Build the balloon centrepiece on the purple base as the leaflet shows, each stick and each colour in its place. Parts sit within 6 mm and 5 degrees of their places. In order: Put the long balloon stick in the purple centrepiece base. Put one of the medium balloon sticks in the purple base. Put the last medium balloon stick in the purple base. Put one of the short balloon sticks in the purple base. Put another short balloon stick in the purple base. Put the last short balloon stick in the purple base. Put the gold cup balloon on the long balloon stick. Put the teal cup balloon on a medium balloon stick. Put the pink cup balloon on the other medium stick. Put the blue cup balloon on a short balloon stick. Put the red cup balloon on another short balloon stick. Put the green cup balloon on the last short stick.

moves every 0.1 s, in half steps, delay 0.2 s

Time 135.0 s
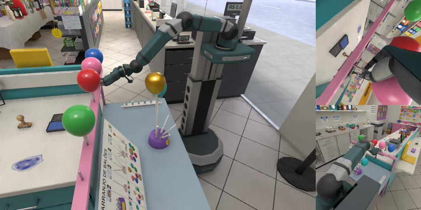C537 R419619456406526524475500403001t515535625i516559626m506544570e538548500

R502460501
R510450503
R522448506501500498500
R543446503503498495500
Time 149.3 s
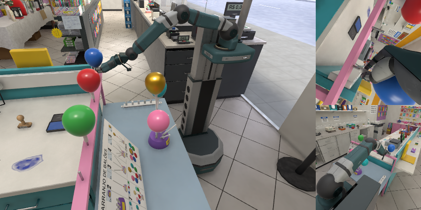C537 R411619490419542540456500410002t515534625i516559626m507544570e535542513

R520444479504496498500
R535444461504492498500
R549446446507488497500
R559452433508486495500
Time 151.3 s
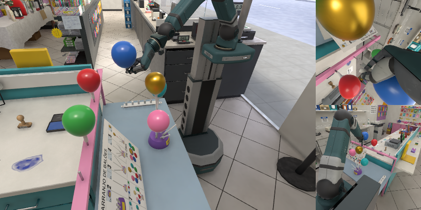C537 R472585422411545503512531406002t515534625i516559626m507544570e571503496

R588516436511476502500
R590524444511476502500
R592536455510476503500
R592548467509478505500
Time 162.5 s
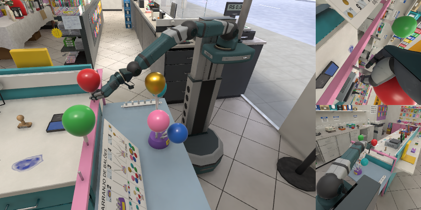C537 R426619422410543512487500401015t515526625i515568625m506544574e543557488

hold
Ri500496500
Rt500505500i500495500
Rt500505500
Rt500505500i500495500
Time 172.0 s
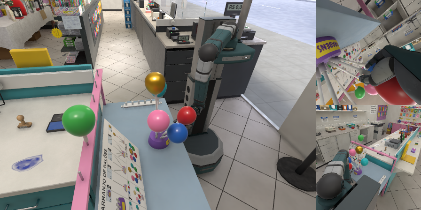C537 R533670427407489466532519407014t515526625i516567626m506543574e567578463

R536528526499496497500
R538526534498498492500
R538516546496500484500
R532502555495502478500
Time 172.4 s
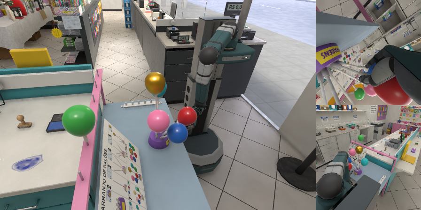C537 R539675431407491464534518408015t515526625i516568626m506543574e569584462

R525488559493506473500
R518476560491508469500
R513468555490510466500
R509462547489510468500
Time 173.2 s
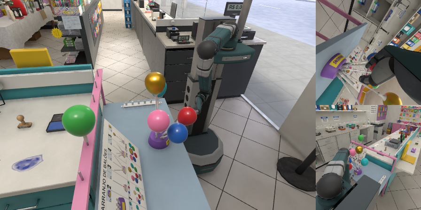C537 R547668452407525472527494404015t515526625i516568626m506543574e565572464

R492448514482512472500
R487446506480512471500
R483444497480512471500
R482444491481512474500
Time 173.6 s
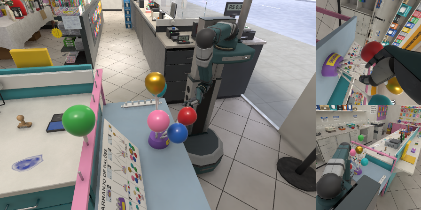C537 R547658457413542477515477404015t515526625i516568626m506543574e561559466

R481444486479510473500
R479444480479510473500
R478444475479510473500
R476442474479510473500
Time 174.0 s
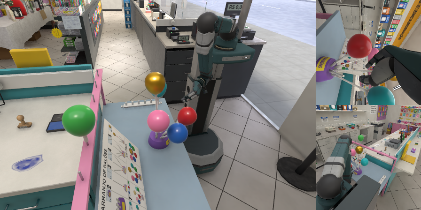C537 R543646455421557476499460408015t515526625i516568626m506543574e561542471

R475442471479510473500
R474442470479510473500
R475446471478510475500
R477450472480508476500
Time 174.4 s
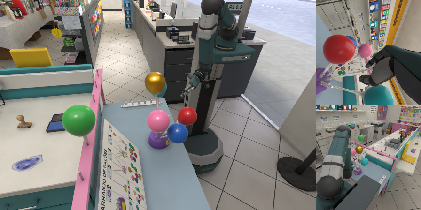C537 R538632448434569471481447418015t515526625i516568626m506543574e567520480

R484460476485506482500
R489474484490504489500
R494486491494502494500
hold
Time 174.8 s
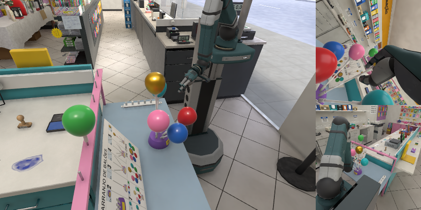C537 R534623443442574466468441426015t515526625i516568626m506543574e571512485

hold
hold
B503500503
B513500510
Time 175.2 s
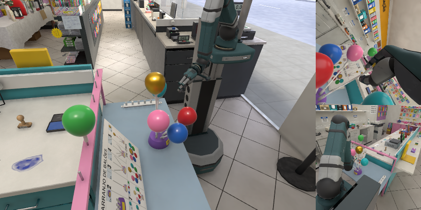C537 R533622442444575464465440428015t515526625i516568626m506543574e571510486

B527500521
B541501531
B550502539
B556502543
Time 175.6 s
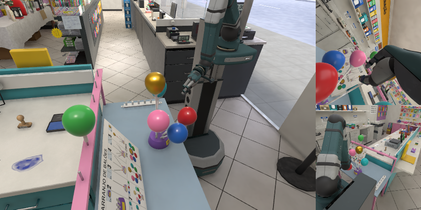C537 R540622432446575462469440427015t515526625i516568626m506543574e575510479

R502500501 B559502544
B558502543
B553502540
B544502533
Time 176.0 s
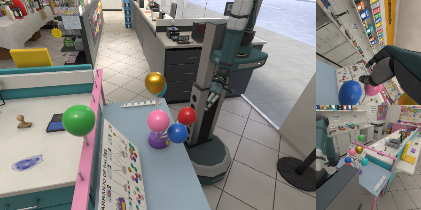C537 R563622399451575455479440423015t515526625i516568626m506543574e591510452

B532501524
B518501512
R495498504
hold
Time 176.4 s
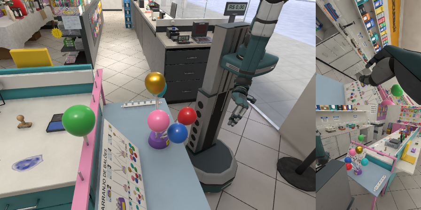C537 R582622379455575451486440421015t515526625i516568626m506543574e606510432

hold
hold
hold
hold
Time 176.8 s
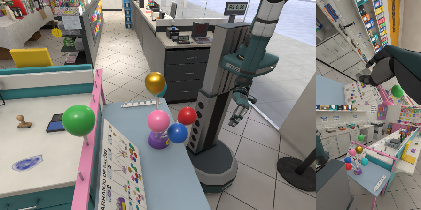C537 R582622379455575451486440421015t515526625i516568626m506543574e607510431

hold
B501500497
B506500489
B513500476
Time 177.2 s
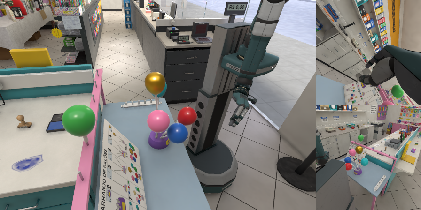C537 R582622379455575451486440421015t515526625i516568626m506543574e607510430

B520499461
R499502497 B527499448
B532498440
R498500499500500500500 B536498431
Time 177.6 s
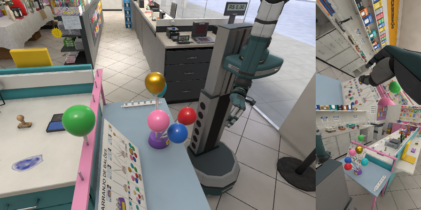C537 R574622377450575456478440423015t515526625i516568626m506543574e604510426

B539497426
B541497424
B541497424
B539497427
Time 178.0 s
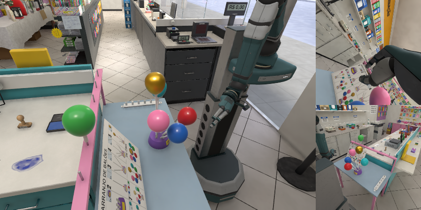C537 R555622376442575468462440430015t515526625i516568626m506543574e595510418

R498500503 B537497430
B533497439
B528498450
R502498501 B522499462
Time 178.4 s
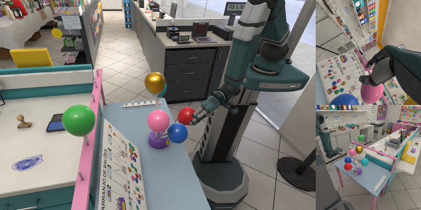C537 R539622379437575479449440438015t515526625i516568626m506543574e587510413

R502498501 B515499474
B508499486
R502500501
hold
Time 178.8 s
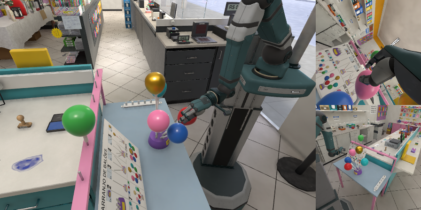C537 R530622382435575486443440444015t515526625i516568626m506543574e581510410

hold
hold
R498500499498500499500 B500500500
R488492493493502496500
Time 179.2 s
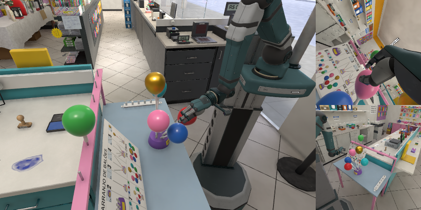C537 R530622382435575486443440444015t515526625i516568626m506543574e581510409

R476486485487504490500
R464480478480506483500
R454474472475510480500
R448472471473510479500
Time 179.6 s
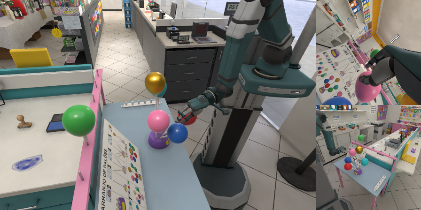C537 R527620379439577482438439450015t515526625i516568626m506543574e582509410

R447474472473512479500
R445478476473512479500
R441480478472514481500
R438486483472516481500
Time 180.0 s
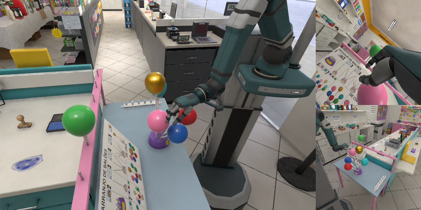C537 R514614372451581469424442470015t515526625i516568626m506543574e585504413

R436490489472516481500
R433494495472518481500
R430498500473518483500
R428502503473518483500
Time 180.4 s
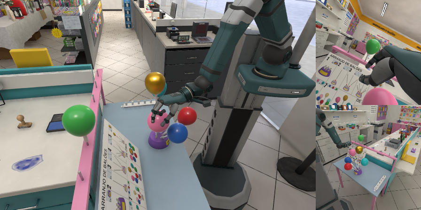C537 R502612369458580458415449490015t515526625i516568626m506543574e583506413

R428504508473518483500
R426506511473520483500
R426510511472520485500
R423512512473520486500
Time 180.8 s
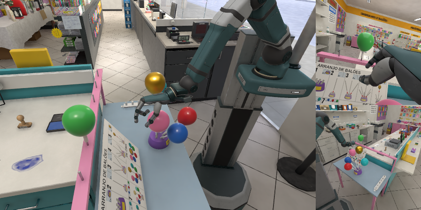C537 R484613369461575446408463515015t515526625i516568626m506543574e576513414

R421512511473520486500
R419514510472520485500
R418516509472520485500
R415516502472518488500
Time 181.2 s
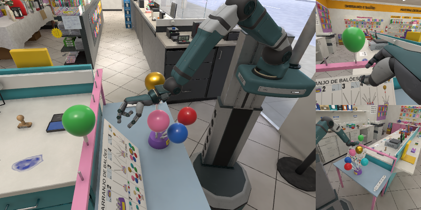C537 R469615370461568437408477532015t515526625i516568626m506543574e571519415

R413516494472516488500
R419514479478512489500
R431510467484508492500
R451506465490502497500
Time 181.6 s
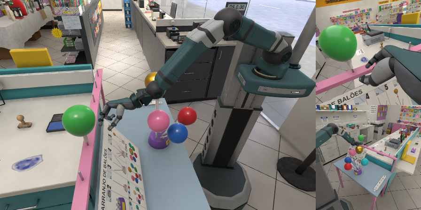C537 R451618368459558429412495547015t515526625i516568626m506543574e563532415

R470504468
R486502480
hold
hold
